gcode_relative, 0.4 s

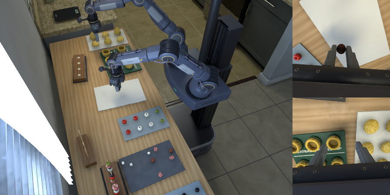R 550 -472 171, 0 0 -100, -1 -100 0, 67. L 536 -11 112, 0 0 -100, -62 -78 0, 22. Base. Camera 716 932 1191, -22 -59 -78, -93 36 0

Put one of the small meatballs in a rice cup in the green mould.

T1 G91 G1 X0.3 Y-0.2 Z-0.2
T2 G91 G1 X-12.3 Y-93.9 Z-3.4 A0.2 B-0.1 C-9.0 S21.1
